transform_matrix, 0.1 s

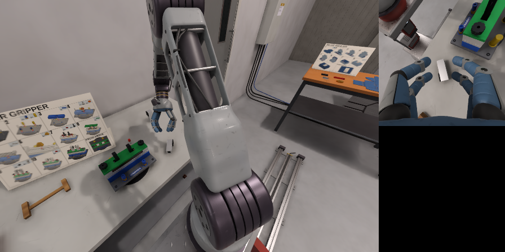R 673 -130 125, -49 44 -76, 81 55 -21, 41, tips 18 -29 146, 18 29 147, -18 29 147, -18 -29 147. Base. Camera 258 129 564, 51 -54 -66, -73 -69 0
matrix: -0.323 0.810 -0.489 0.673 0.714 0.548 0.436 -0.130 0.621 -0.208 -0.755 0.125; gripper: 0.041; thumb: 0.018 -0.029 0.146; index: 0.018 0.029 0.147; middle: -0.018 0.029 0.147; ring: -0.018 -0.029 0.147
base: 0.000 0.000 0.000

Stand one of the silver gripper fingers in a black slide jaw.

matrix: -0.343 0.714 -0.610 0.685 0.476 0.692 0.543 -0.158 0.810 -0.104 -0.577 0.092; thumb: 0.018 -0.028 0.146; index: 0.018 0.028 0.146; ring: -0.018 -0.028 0.147
